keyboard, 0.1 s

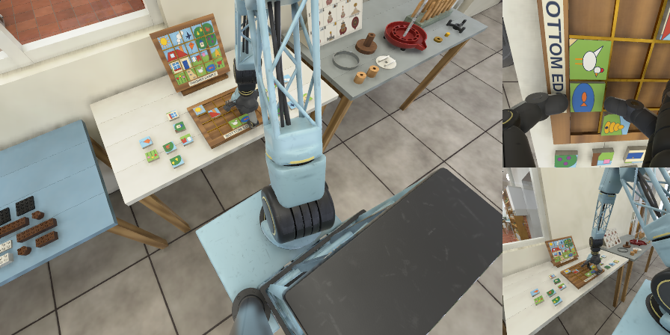R -26 774 658, -3 99 9, -52 -10 85, 46, tips 0 -36 158, 30 114 166, 0 34 160, -30 121 160. Camera 803, 0 89 46, 100 0 0

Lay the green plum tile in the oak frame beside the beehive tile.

> r3
